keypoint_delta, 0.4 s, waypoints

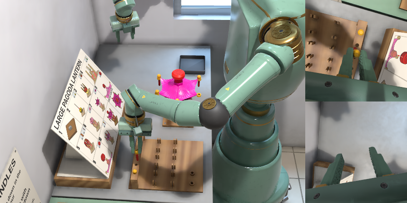R -164 956 1372, -8 96 26, 96 0 29, 50. L -113 1086 872, -3 97 -25, -100 -1 8, 13. Base. Camera 1220, -4 70 71, 100 5 0

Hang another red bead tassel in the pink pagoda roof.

R500500500 L606451604513499499487499500 B500500500
